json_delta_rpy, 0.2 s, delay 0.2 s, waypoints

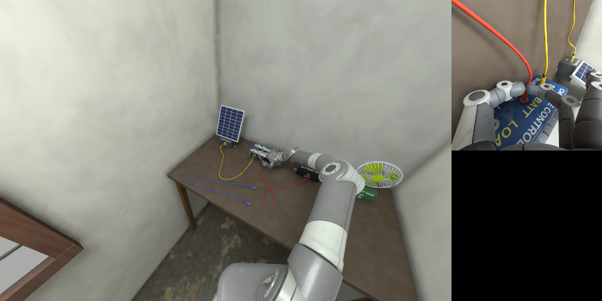R 847 -79 982, 50 56 -66, 34 58 74, 0, tips 0 -15 159, 30 116 164, 0 8 161, -30 117 164. Base. Camera 23 160 1771, 76 2 -65, 3 -100 0

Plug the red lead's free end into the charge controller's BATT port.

{"arm": {"position": {"x": 10.8, "y": -10.1, "z": 2.1}, "rotation": {"roll": -0.3, "pitch": -0.5, "yaw": -0.4}, "thumb": {"thumb_x": 0.0, "thumb_y": 7.1, "thumb_z": -3.5}, "index": {"index_x": 0.0, "index_y": -2.6, "index_z": 1.8}, "middle": {"middle_x": 0.0, "middle_y": -10.9, "middle_z": -5.9}, "ring": {"ring_x": 0.0, "ring_y": 1.4, "ring_z": -1.1}}, "base": {"forward": -0.1, "left": 0.0, "turn_left": -0.1}}
